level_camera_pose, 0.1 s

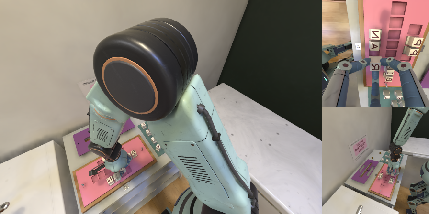R -181 642 215, 0 100 2, -13 -2 99, 22, tips 0 -21 146, 17 10 145, -15 9 145. Base. Camera 1544, 0 73 68, 100 0 0
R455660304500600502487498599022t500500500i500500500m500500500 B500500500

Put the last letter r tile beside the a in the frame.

R454664303500600501491499600008t500508497i491493495m507496497
